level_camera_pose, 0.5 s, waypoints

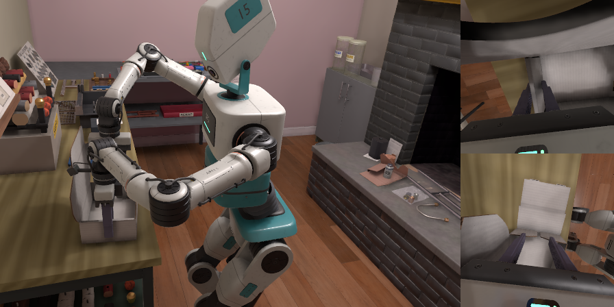R -358 657 1119, -1 100 -1, 97 1 23, 63. L -310 702 903, 0 100 -3, -20 3 98, 24. Base. Camera 1559, 3 43 90, 100 -7 0
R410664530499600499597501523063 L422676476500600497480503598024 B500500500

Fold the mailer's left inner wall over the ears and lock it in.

R411667530500600500597500523064 L423677473499600502480498598000
